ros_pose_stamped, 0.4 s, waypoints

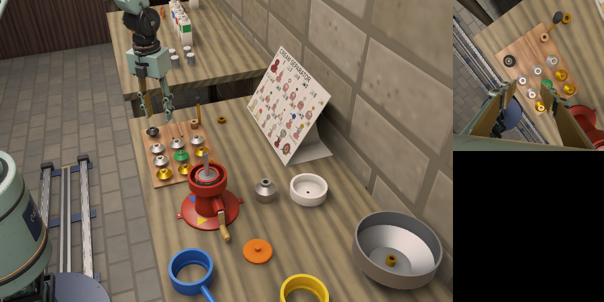R 570 290 169, 0 -2 -100, 76 -65 1, 68. Camera 487 -977 974, 20 76 -62, 96 -28 -4
pose: {position: {x: 0.5701, y: 0.2899, z: 0.1693}, orientation: {x: 0.908, y: 0.419, z: -0.003, w: 0.008}}
gripper: {position: 0.0680}

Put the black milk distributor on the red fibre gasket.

pose: {position: {x: 0.5428, y: 0.3926, z: 0.0755}, orientation: {x: 0.908, y: 0.419, z: 0.000, w: -0.001}}
